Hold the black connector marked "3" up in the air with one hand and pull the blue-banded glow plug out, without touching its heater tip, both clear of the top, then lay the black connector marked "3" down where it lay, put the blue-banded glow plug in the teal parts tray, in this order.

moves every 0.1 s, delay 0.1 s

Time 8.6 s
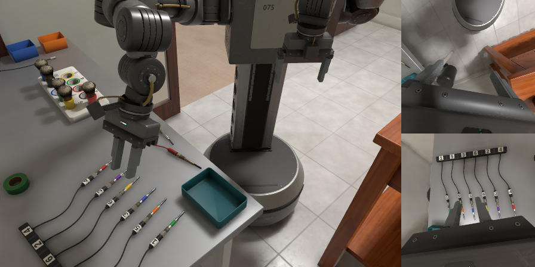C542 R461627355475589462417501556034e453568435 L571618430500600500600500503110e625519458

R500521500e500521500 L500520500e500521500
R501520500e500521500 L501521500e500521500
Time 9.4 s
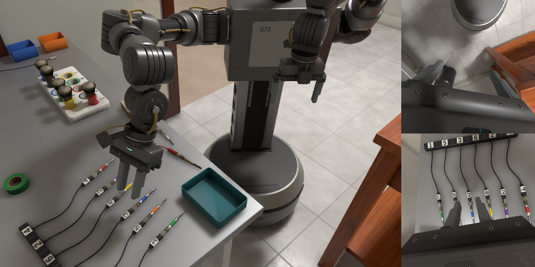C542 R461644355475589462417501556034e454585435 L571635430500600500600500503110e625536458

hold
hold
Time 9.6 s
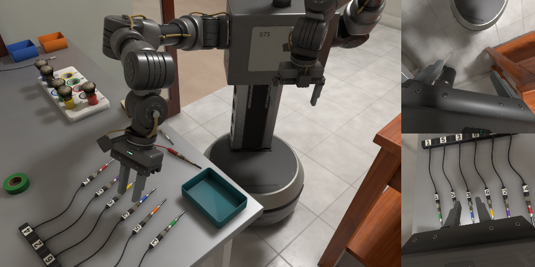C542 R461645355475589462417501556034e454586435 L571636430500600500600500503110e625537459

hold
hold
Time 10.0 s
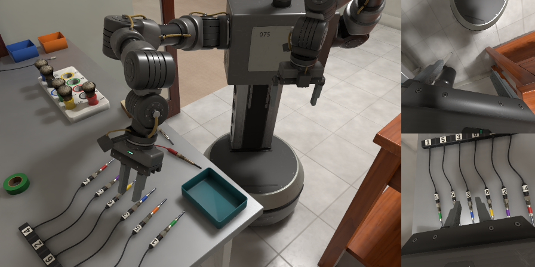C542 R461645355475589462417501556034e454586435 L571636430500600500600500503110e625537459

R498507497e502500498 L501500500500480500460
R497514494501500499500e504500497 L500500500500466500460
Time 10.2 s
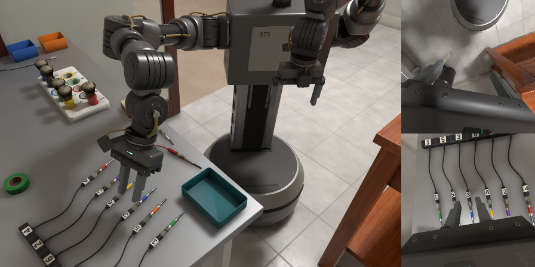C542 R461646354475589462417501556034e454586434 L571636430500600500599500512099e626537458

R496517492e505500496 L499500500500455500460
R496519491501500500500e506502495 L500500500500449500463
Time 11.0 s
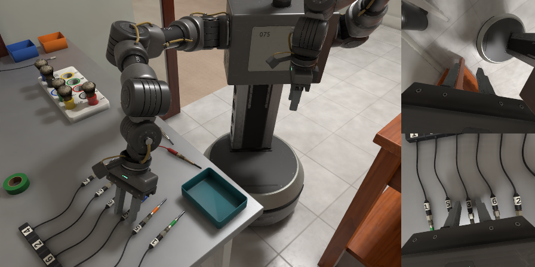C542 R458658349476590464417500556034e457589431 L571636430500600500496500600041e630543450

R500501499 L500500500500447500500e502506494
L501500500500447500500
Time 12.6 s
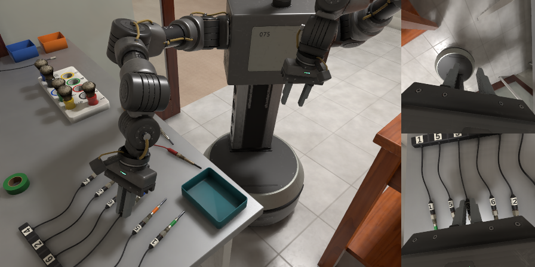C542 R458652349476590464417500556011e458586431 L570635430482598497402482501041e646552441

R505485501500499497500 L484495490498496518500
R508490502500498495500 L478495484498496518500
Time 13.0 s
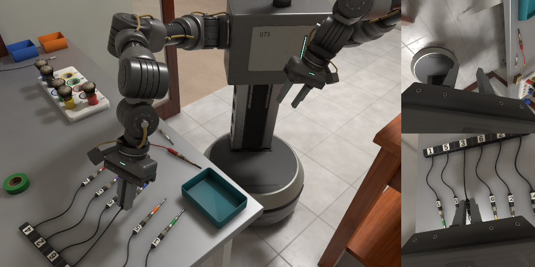C542 R460647349481591463416505555011e458583433 L562632425456590492410456496041e654560436

R512495503500497493500e495494506 L458495468498495518500
R511495503500497493500e495496506 L455495465498496518500
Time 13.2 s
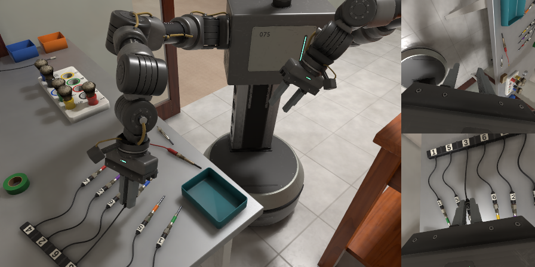C542 R463646350487592463416509553011e457582434 L553631418445583489417444494041e653565432

R511496503500497494500e495498505 L454496464497496518500e486528482
R511496502499498494500 L455496464497495519500e484530483
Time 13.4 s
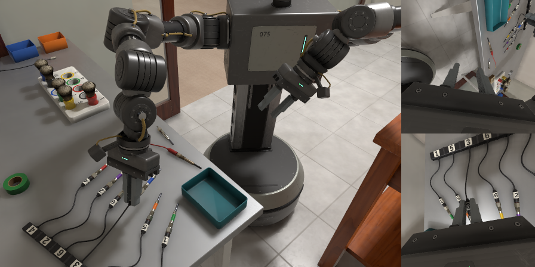C542 R465645350492592463415513551011e456581435 L543630410435575486425434492041e649571428

R511495502499498493500 L455496465497495519500
R511495503500497493500 L456497465497496519500
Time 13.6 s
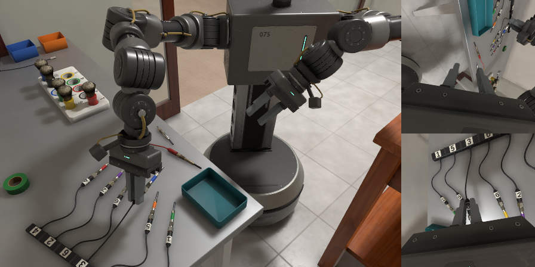C542 R468644351497592462415518550011e454582436 L534629403426565483436424491041e646578424

R511495503500497493500 L455499464497496518500
R511496503500497493500 L455501464497495518500
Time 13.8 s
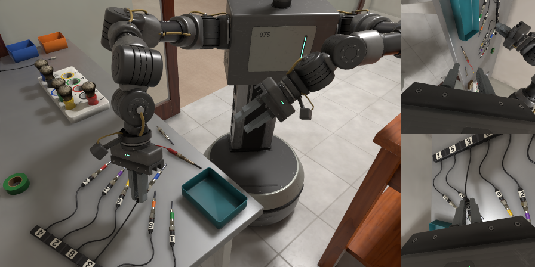C542 R470643351502592462415522548011e453582437 L524629395419554479446416491041e641587421

R511496503500497493500 L456504465497495519500e471544489
R511495503500497494500 L456507465497496518500
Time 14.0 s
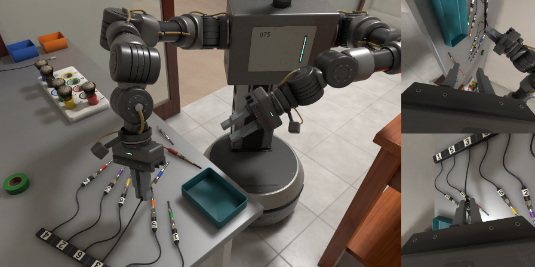C542 R472642352508592462415526546011e452582438 L515629387413543476458410490041e635596418

R511495503500498494500 L458509466498497515500
R509496502500498495500 L462509470498497511500
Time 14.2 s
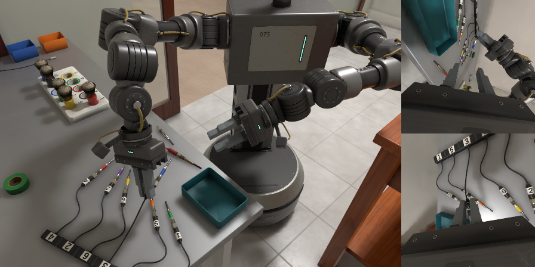C542 R475641352513592462416530544011e451583438 L505631380409532473470405491041e626605418

R506498502500498496500 L471508478
R504498501 L482505487499499502500
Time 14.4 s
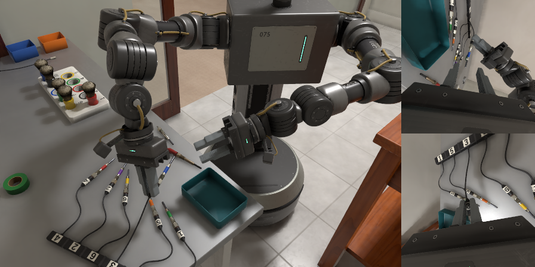C542 R476640353516591462416533543011e450583438 L498633373408525471476403491041e619610418

R502498501 L492501494
hold
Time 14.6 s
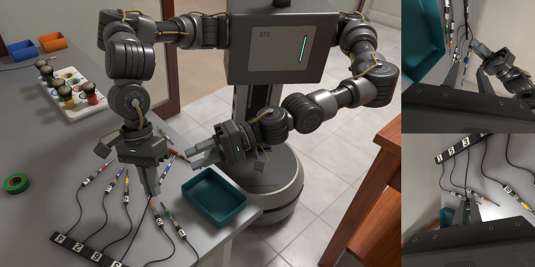C542 R477640353518591462416534543011e450583438 L495634371408525470477403491041e617611419

hold
L499500501
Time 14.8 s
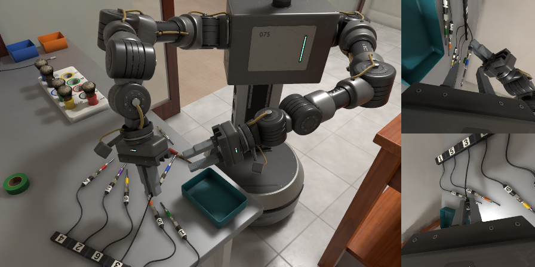C542 R477640353518591462416534543011e450583438 L495634371408524470477403491041e616611419

hold
L499500501500500500492
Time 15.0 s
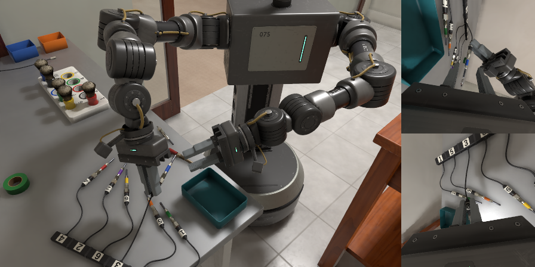C542 R477640353518591462416534543011e450583438 L494634371408524470477403491041e615611419

L498501500
L494502498499501501500
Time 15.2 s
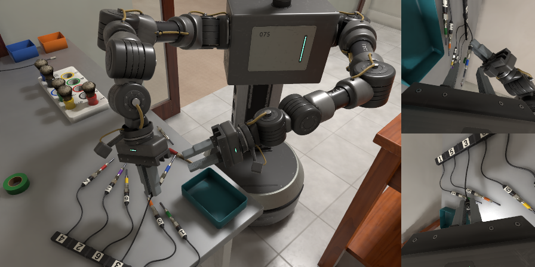C542 R477640353518591462416534543011e450583438 L494634371408524470477403491040e615611419

L489503496
L485505495499500501500
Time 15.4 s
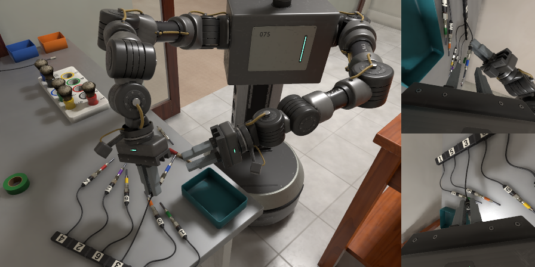C542 R477640353517591462416534543011e450583438 L492635370407523471478403492033e612613420

L483505495498500501500
L483505495
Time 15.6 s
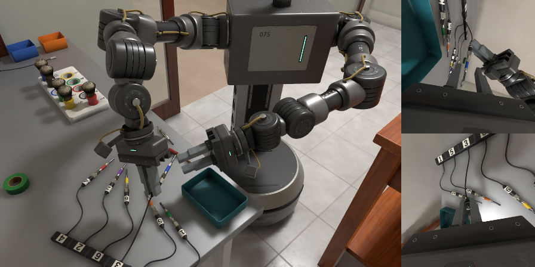C542 R477640353518591462416534543010e450583438 L489636369407523471478403493033e607614421

L485504495498501500500
L488504496
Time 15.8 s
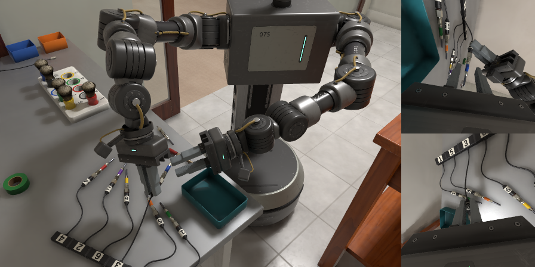C542 R477640353518591462416534543010e450583438 L485637368407522471479402494033e602616423

L492503497499500501500
L495501499
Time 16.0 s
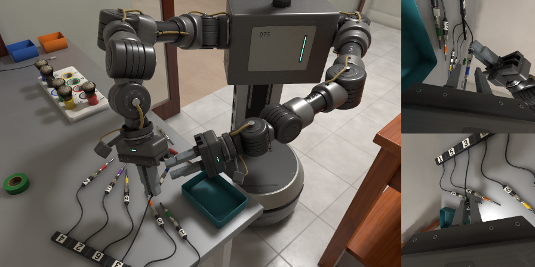C542 R477640353518591462416534543010e450583438 L483638367407522471479402496033e599617425

hold
L500499500
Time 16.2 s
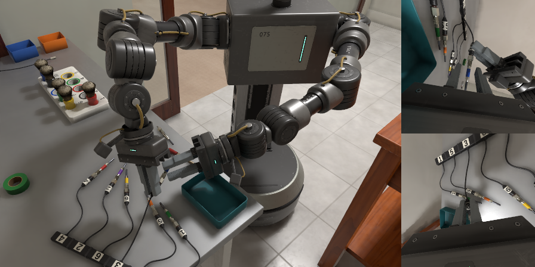C542 R477640353518591462416534543010e450583438 L482638367407521471479402496033e598617425

L501499500500500500468
hold
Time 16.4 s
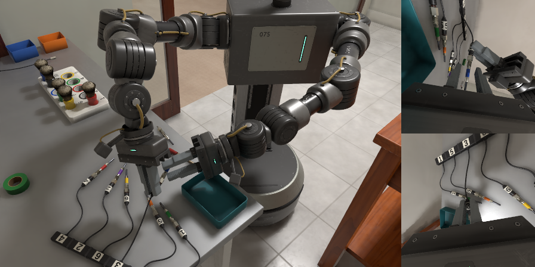C542 R477640353518591462416534543010e450583438 L482638367407521471479402496033e598617425

L500500500
hold
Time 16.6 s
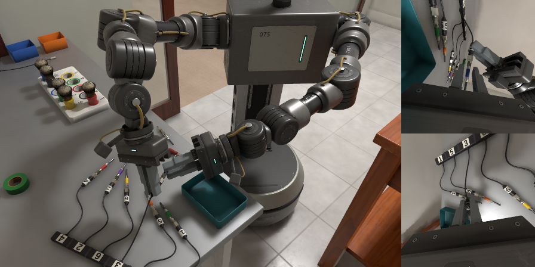C542 R477640353517591462416534543011e450583438 L482638367407521471479402496008e598617425

hold
hold
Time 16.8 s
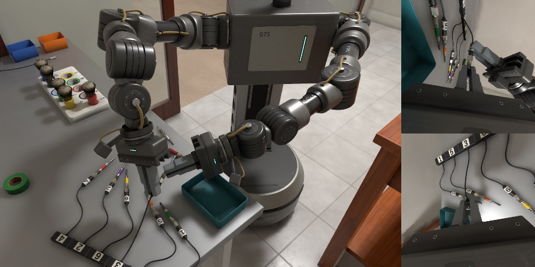C542 R477640353517591462416534543010e450583438 L482638367407521471479402496007e598617425

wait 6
L501499501
L501499502
L502499504
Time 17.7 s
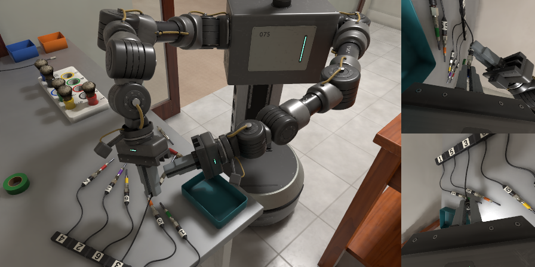C542 R477640353518591462416534543010e450583438 L482638367407521471479402496007e598617425

L503499507
L504498510
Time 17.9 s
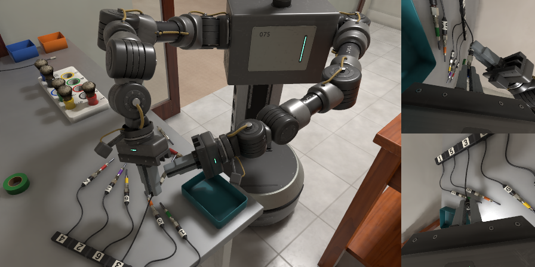C542 R477640353518591463416534543010e451583438 L482638367407521470479402496007e599617424

L505498512
L505498513
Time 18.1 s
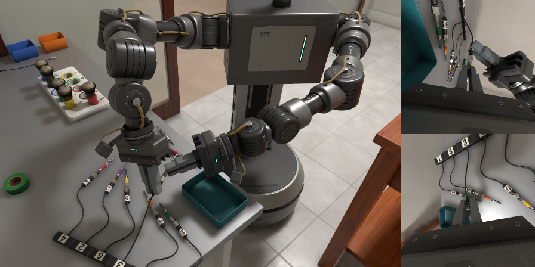C542 R477640354518591463416534543010e451583438 L483638368407521470479402496007e602617423

L505498511
L505498508
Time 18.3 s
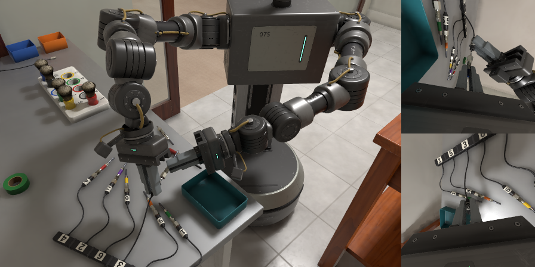C542 R477640353518591462416534543010e451583438 L484637371407521471479402496007e605616422

Re500500500 L504499508e508495497
L503499506
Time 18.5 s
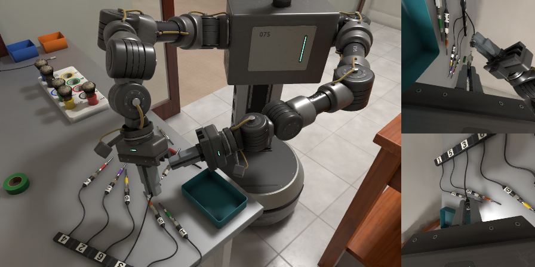C542 R477640353518591462416534543010e450583438 L485637373407521471479402496007e607615422

hold
L500499502
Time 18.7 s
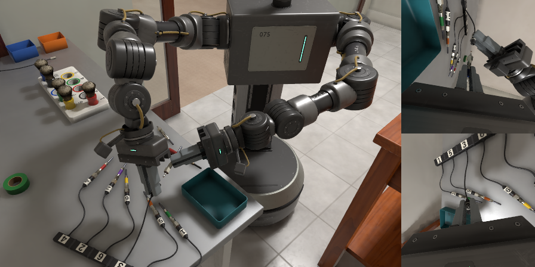C542 R477640353518591462416534543010e451583438 L485637374407521471479402496007e607615421

hold
hold
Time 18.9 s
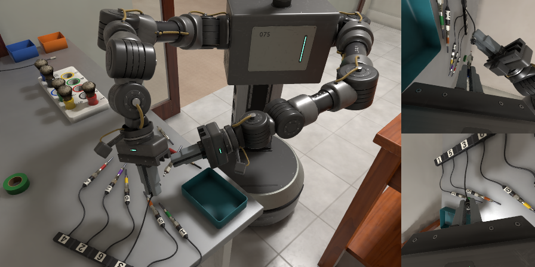C542 R477640353518591462416534543010e451583438 L485637374407521471479402496007e607615421

hold
R495497497497501502500 L501498500
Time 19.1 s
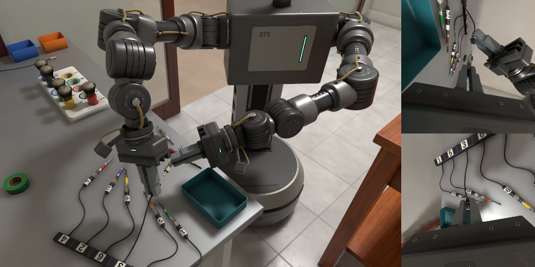C542 R477640353518591462416534543010e450583438 L485637374407521471479402496007e607614421

R489493493495502504500 L501497500
R480487489492502507500 L501494499498501499500
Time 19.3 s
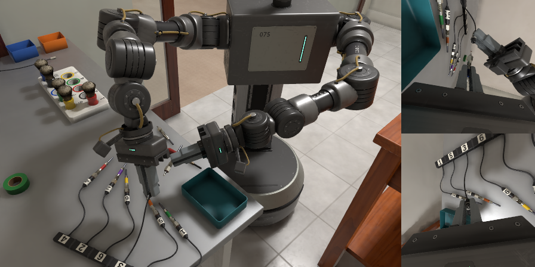C542 R475639352515590460416533543010e450583439 L486636374407521471479402496007e607614421

R473482484489503510500 L502492499495503498500
R469479482487503512500 L504491498491505496500
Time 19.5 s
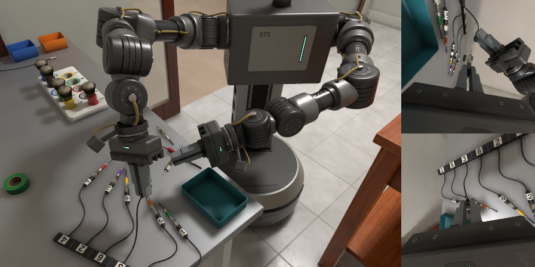C542 R469635348508587452414530542010e449582440 L486635374406522472478403500007e608613421

R468479481486503512500e494493509 L506492498488507495500
R468480481486504512500 L507494497487509494500
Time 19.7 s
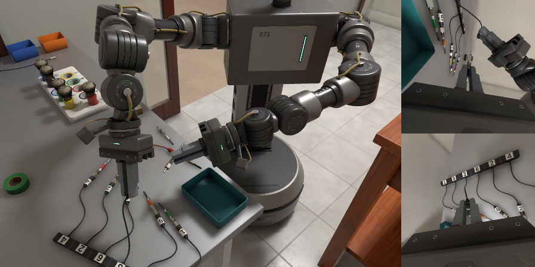C542 R462631344499582443413527541010e448580442 L487633374406523475474404509007e608610421

R469481481487504511500 L508495497486509494500
R471485481489503510500 L508497497486509493500
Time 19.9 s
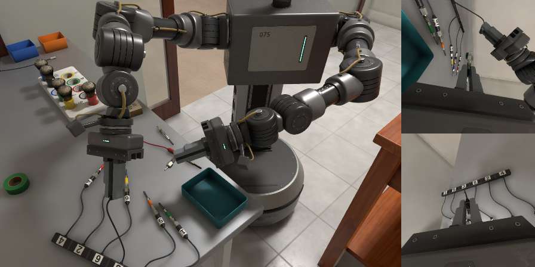C542 R455627340491576436412523541010e447580443 L489632373405525479471407521007e608607421

R473489481491502509500 L508499496486508493500
R475494481492502507500 L507500497486509494500
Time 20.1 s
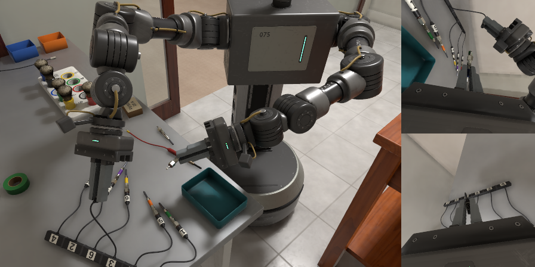C542 R449625336485571432411520541010e447581443 L490632372406528482468411533007e608605422

R477497481493502505500 L507500497486509494500
R478500481494501505500 L507500497485509493500
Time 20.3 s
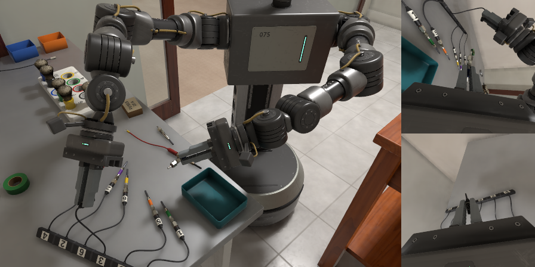C542 R444624331481567428411519541010e447582442 L492632371406530486467417544007e608604422

R479500481495501505500 L507500496485508493500
R479500481495501505500 L508500497486508494500
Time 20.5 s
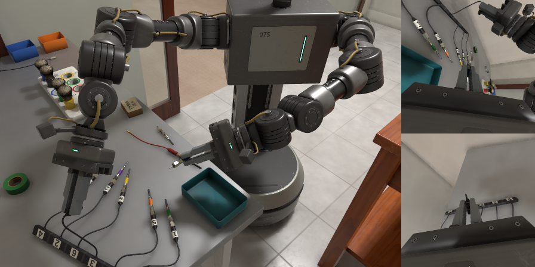C542 R439625327479564426410517541010e448584440 L493632370407534488465424556007e607602422

R479499481495501504500 L508500497486509494500
R480500482495501504500 L508500496486509494500
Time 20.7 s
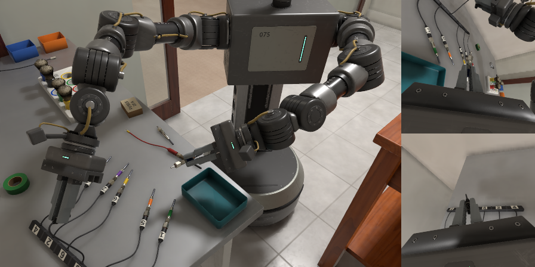C542 R435625323476561424410516541010e450586437 L495632370408537490466432566007e606600423

R482500484495501504500e508506491 L507500497486509493500
R485500488496501503500 L508500496486509493500
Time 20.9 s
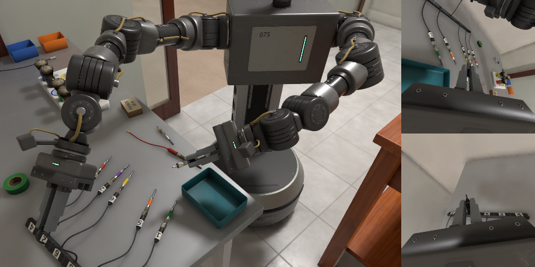C542 R432625320475559423410515541010e451587436 L496632369408539492467439572007e606600423

R490499491497501502500 L508500496486509494500
R494499495 L508502497486509494500
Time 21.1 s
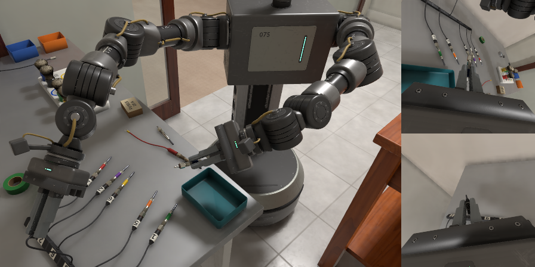C542 R429625318473556422410514541010e453588434 L498632368410543494470449581007e604599424

R497499497499501501500 L508504496486508493500
L508506496485508493500
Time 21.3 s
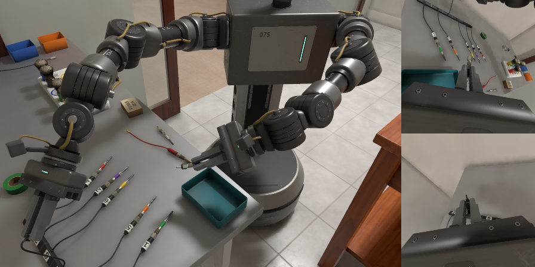C542 R427625317472555422410514542010e454589433 L500633367412548495474462589007e603598425

L508507496486508494500
L507508497488508495500
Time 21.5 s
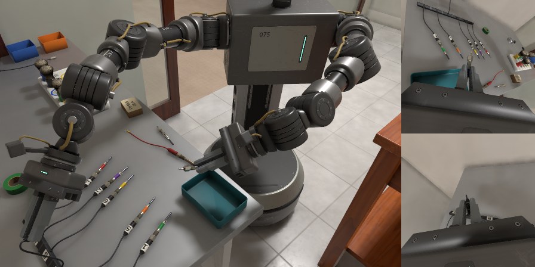C542 R427625317472555422410514542010e454589433 L502635366414552495478473594007e602598425

L505507497491506496500
L503506498495503497500
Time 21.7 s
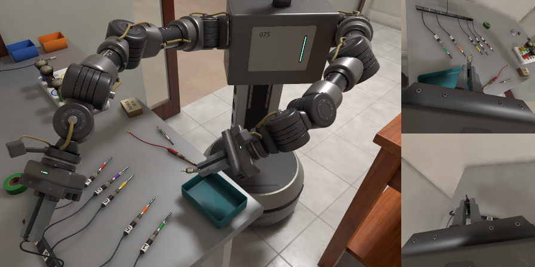C542 R427625317472555422410514542010e454589433 L503637365416554495482481596007e601598425

L502503500497501499500
L501501501
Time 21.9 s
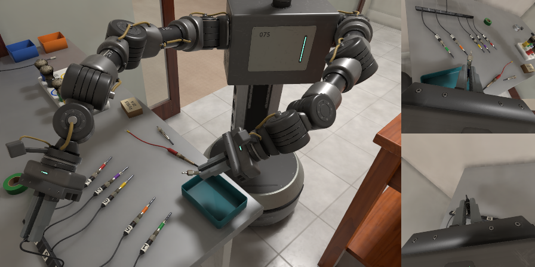C542 R427625317472555422410514542010e454589433 L503638365416555495483483597007e601598425

hold
hold
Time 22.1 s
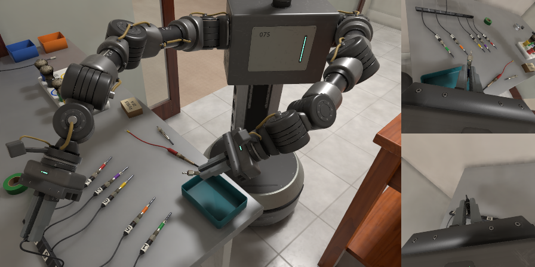C542 R427625317472555422410514542010e454589433 L503638365416554494483483597007e601598425

L500500500
hold
R501499501
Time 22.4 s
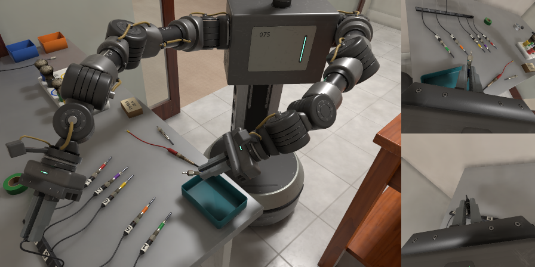C542 R427625317472555422410514542010e454589433 L503638365416554495483483597007e601598425

R505502505502500499500
R511506510505500498500
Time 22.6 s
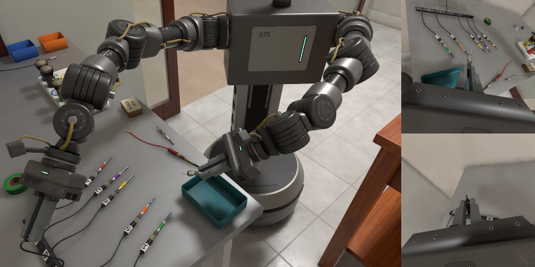C542 R428625317472556422410514542010e454589433 L503638365416554495483483597007e601598425

R520513517510501496500
R527518523514502495500
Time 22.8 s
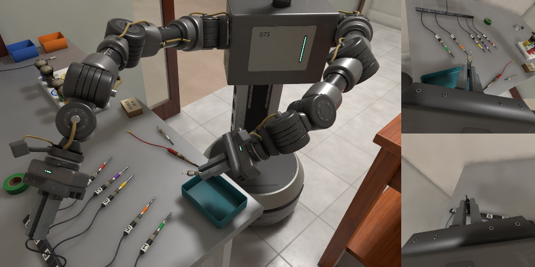C542 R430627319473560425411513543010e454587434 L503638365416554495483483597007e601598425

R532521526517502494500
R533522527517502494500
